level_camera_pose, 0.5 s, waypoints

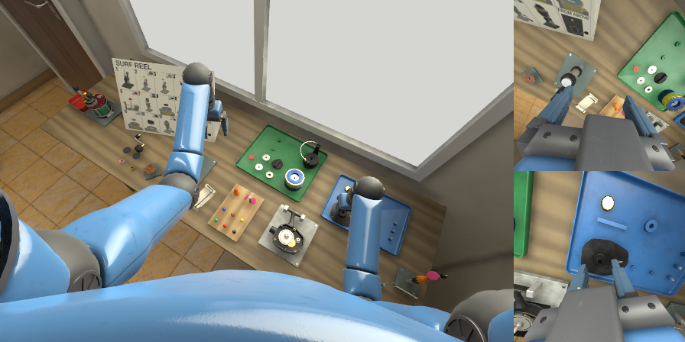R 317 835 304, 5 99 10, 100 -5 -7, 44. L -161 678 544, 0 100 0, 99 0 -13, 94. Base. Camera 896, 0 87 49, 100 0 0
R579709326505599510600495493044 L460670386500600500599500487094 B500500500

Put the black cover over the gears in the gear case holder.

R580717327506599510600494494044
